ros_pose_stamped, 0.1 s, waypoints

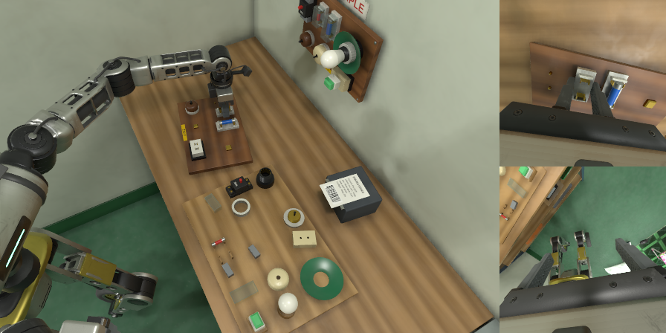R 352 -196 331, 0 0 -100, 0 -100 0, 110. L 410 616 41, 0 0 -100, 31 -95 0, 29. Base. Camera 576 -224 933, -6 57 -82, 100 9 -1
right_pose: {position: {x: 0.3523, y: -0.1964, z: 0.3310}, orientation: {x: -1.000, y: 0.000, z: 0.000, w: 0.000}}
right_gripper: {position: 0.1100}
left_pose: {position: {x: 0.4099, y: 0.6159, z: 0.0412}, orientation: {x: -0.988, y: -0.156, z: -0.002, w: 0.002}}
left_gripper: {position: 0.0290}
base: {forward: 0.0000, left: 0.0000, turn_left: 0.000}

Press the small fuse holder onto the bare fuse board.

right_pose: {position: {x: 0.3523, y: -0.1965, z: 0.3310}, orientation: {x: -1.000, y: 0.000, z: 0.000, w: 0.000}}
left_pose: {position: {x: 0.4098, y: 0.6153, z: 0.0394}, orientation: {x: -0.988, y: -0.157, z: -0.001, w: 0.001}}
left_gripper: {position: 0.0009}
